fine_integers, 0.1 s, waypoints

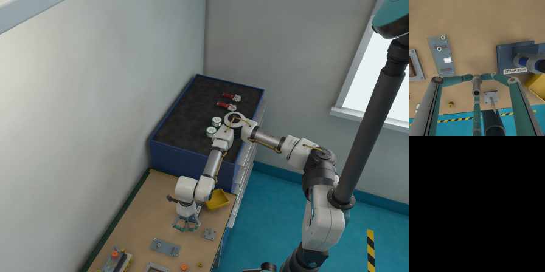R 537 -11 63, 0 0 -100, -71 -70 1, 21, tips 0 -18 199, 15 8 199, -14 9 199. Camera 357 721 1340, 12 -72 -69, -98 -20 4
53749,-1130,6266,28924,-12143,-50,2133,0,-1765,19898,1507,787,19899,-1407,871,19886

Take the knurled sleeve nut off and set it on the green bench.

53721,-901,2035,29071,-11909,14,624,0,-1043,19704,385,204,19494,-312,249,19483
